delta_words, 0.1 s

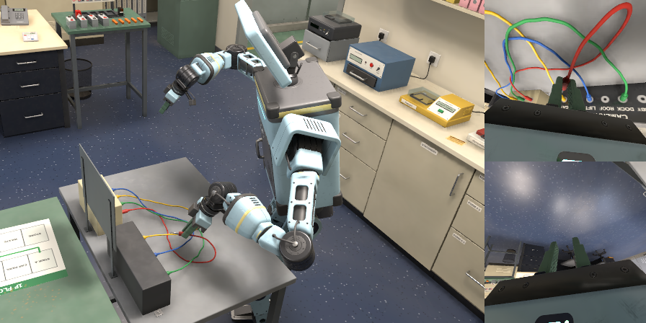R -231 1019 1926, -48 86 16, -28 2 -96, 29. L -66 1118 1252, -52 85 -1, 1 0 -100, 12. Base. Camera 1196, 6 54 84, 99 -11 0

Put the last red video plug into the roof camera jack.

R right 0 L right 5 up 3 near 33 ccw 9 close 12 B500500500
